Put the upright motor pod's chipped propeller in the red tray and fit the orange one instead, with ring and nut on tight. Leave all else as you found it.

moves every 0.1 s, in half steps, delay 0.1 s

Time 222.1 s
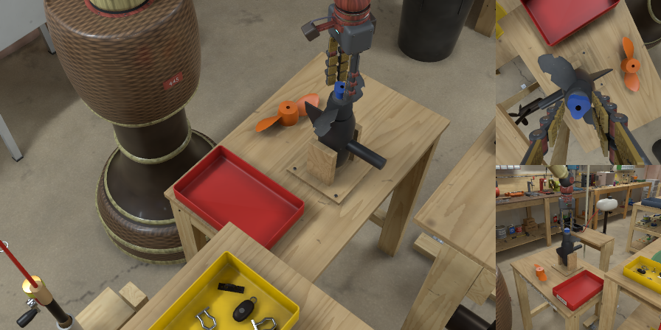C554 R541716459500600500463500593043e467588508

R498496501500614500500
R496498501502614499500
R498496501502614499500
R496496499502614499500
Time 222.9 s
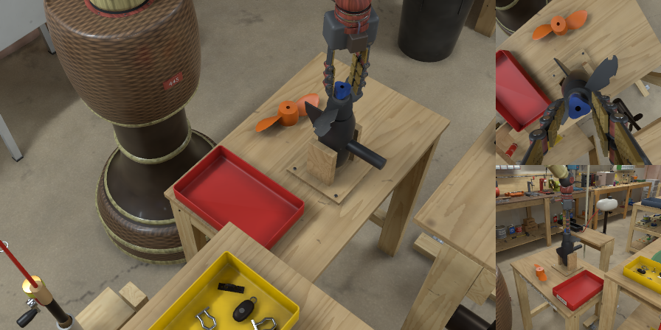C554 R541716459500600500599500517043e468588508

R496496501499614498500
R496496501502614499500
R496496499502614499500
R497498499500614500500
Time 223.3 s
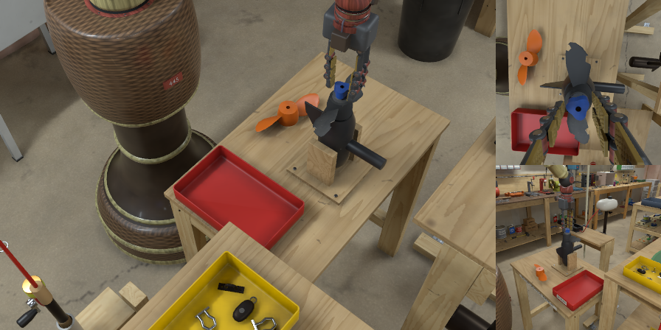C554 R541716459500600500579500438043e468588508

R498496501500614500500
R498496501499614498500
R496496501499614498500
R496496501500608500500
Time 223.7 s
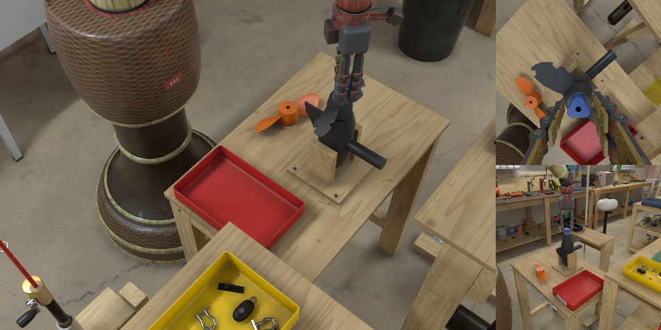C554 R541716459500600499507500400043e468588508

R496496499500568500500
R497496499500526500500
hold
R498496501499500498460
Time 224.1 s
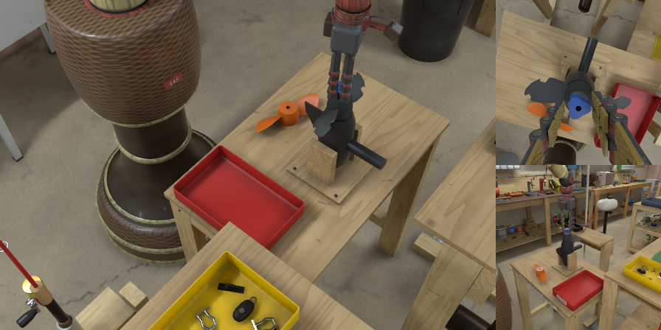C554 R541716459499600500466499406043e468589508

R496496501499498498460
R496496501500498500460
hold
R498498501500500500462
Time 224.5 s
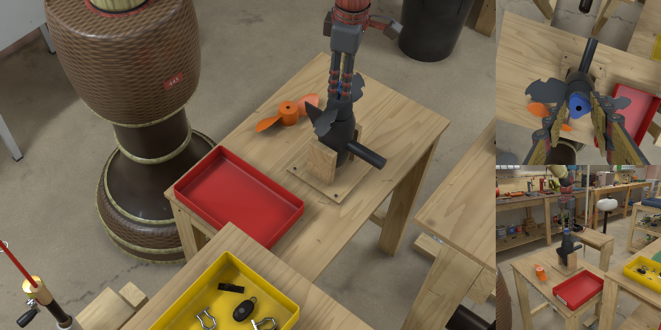C554 R541716459500600499467499406034e467588508

hold
hold
hold
hold
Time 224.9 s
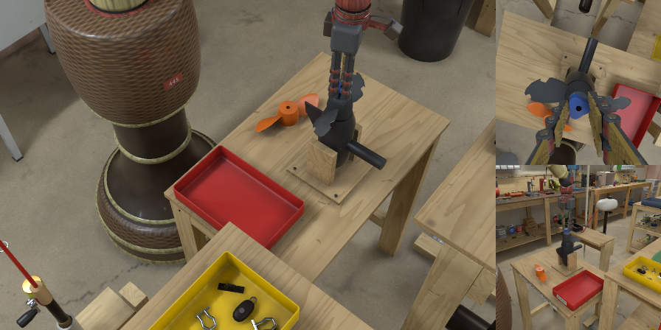C554 R541716459500600499467499406031e468588508

hold
R498496501500454500500
R498496501500408500500
R498496501500388500500
